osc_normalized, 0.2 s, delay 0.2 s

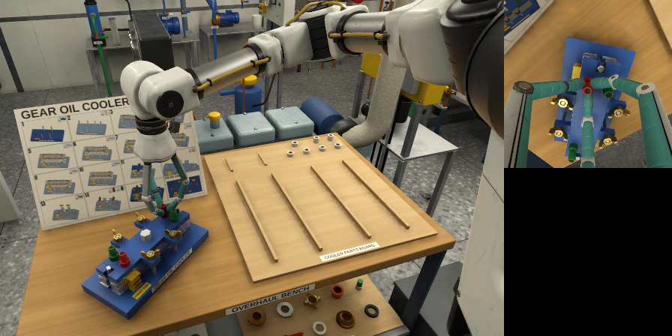R 512 -379 949, 2 2 -100, -74 67 0, 8, tips 0 -11 198, 9 5 198, -9 5 199. Base. Camera 245 213 1483, 9 -82 -56, -99 -12 1

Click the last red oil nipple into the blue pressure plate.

[0.000, 0.002, 0.003, 0.000, 0.000, 0.000, 1.00, 0.000, 0.000, 0.000, 0.000, 0.000, 0.000, 0.000, 0.000, 0.000, 0.000, 0.000, 0.000]
